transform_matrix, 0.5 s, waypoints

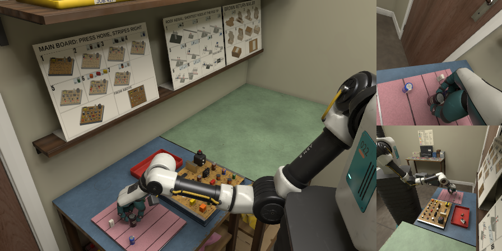R 575 -190 16, 0 0 -100, 98 18 0, 11, tips 15 28 124, 15 64 125, 7 43 74, -10 40 66, -21 39 59. Base. Camera 303 387 735, 13 -85 -52, -99 -16 1
matrix: -0.175 0.985 0.002 0.575 0.985 0.175 0.001 -0.190 0.000 0.002 -1.000 0.016; gripper: 0.011; thumb: 0.015 0.028 0.124; index: 0.015 0.064 0.125; middle: 0.007 0.043 0.074; ring: -0.010 0.040 0.066; little: -0.021 0.039 0.059
base: 0.000 0.000 0.000

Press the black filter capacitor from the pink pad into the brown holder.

matrix: -0.175 0.985 0.002 0.574 0.985 0.175 0.001 -0.190 0.000 0.002 -1.000 0.032; gripper: 0.000; thumb: 0.016 0.045 0.119; index: 0.017 0.049 0.121; middle: 0.007 0.043 0.068; ring: -0.010 0.040 0.060; little: -0.020 0.040 0.055
